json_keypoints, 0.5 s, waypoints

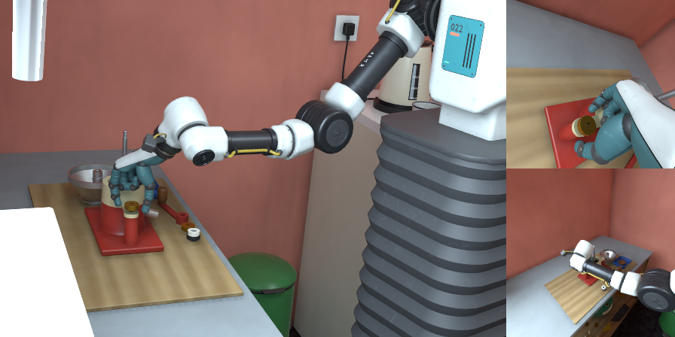R 606 -332 109, 1 0 -100, 52 -86 0, 32, tips 15 14 124, 15 78 126, 7 44 67, -10 41 59, -23 41 53. Base. Camera 1273 969 714, -56 -76 -33, -82 57 8
{"arm": {"points": [604.9, -331.8, 229.4, 592.2, -310.0, 109.3, 618.9, -354.2, 109.5], "thumb": [14.5, 14.1, 124.3], "index": [15.0, 77.9, 125.6], "middle": [6.9, 43.7, 67.4], "ring": [-10.1, 41.2, 59.1], "little": [-22.6, 41.0, 53.4]}, "base": [0.0, 0.0, 0.000]}

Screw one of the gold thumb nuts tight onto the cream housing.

{"arm": {"points": [592.5, -322.4, 231.6, 579.0, -299.8, 111.5, 607.1, -345.3, 111.7], "thumb": [15.3, 13.0, 124.2], "index": [15.0, 79.3, 125.9], "middle": [5.9, 43.7, 73.4], "ring": [-10.0, 40.6, 65.4], "little": [-20.7, 38.8, 59.5]}, "base": [0.1, 0.0, 0.000]}
